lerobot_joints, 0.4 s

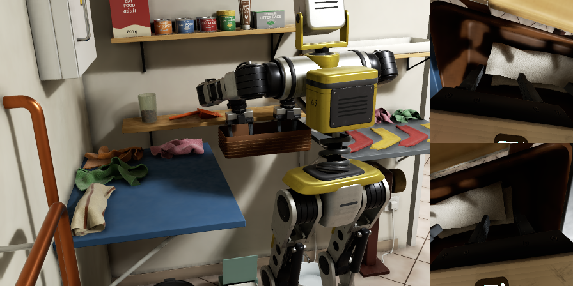R joints 64 25 -72 75 67 -87 56, 516 -125 18, 1 5 -100, -17 -98 -5, 53. L joints 74 12 -86 56 79 -80 35, 549 71 17, -1 -5 -100, -16 -99 5, 74. Torso joints 443. Base. Camera -1109 699 588, 91 -28 -31, -31 -95 -5
{"right_j1.pos": 63.6, "right_j2.pos": 24.9, "right_j3.pos": -72.0, "right_j4.pos": 74.7, "right_j5.pos": 67.1, "right_j6.pos": -86.9, "right_j7.pos": 55.6, "right_grip.pos": 48, "left_j1.pos": 73.5, "left_j2.pos": 12.0, "left_j3.pos": -86.2, "left_j4.pos": 55.6, "left_j5.pos": 79.0, "left_j6.pos": -79.7, "left_j7.pos": 34.6, "left_grip.pos": 67, "t1.pos": 442.6, "forward.pos": 0.0, "left.pos": 0.0, "turn_left.pos": 0.0}

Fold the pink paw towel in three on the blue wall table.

{"right_j1.pos": 68.7, "right_j2.pos": 26.6, "right_j3.pos": -70.2, "right_j4.pos": 79.8, "right_j5.pos": 71.0, "right_j6.pos": -93.3, "right_j7.pos": 58.4, "right_grip.pos": 51, "left_j1.pos": 78.4, "left_j2.pos": 14.8, "left_j3.pos": -83.4, "left_j4.pos": 62.2, "left_j5.pos": 80.9, "left_j6.pos": -86.2, "left_j7.pos": 37.8, "left_grip.pos": 67, "t1.pos": 444.2, "forward.pos": 0.0, "left.pos": 0.0, "turn_left.pos": 0.0}
